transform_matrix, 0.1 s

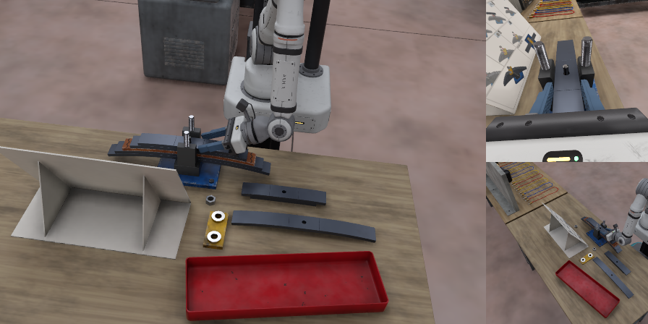R 413 -149 106, -1 -92 -40, -100 1 0, 45. Base. Camera 1531 17 1059, -74 -4 -67, -10 99 6
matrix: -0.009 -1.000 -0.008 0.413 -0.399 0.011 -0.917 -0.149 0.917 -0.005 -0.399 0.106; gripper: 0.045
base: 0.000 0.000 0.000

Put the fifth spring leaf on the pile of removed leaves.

matrix: -0.009 -1.000 -0.008 0.413 -0.399 0.011 -0.917 -0.148 0.917 -0.005 -0.399 0.108; gripper: 0.035
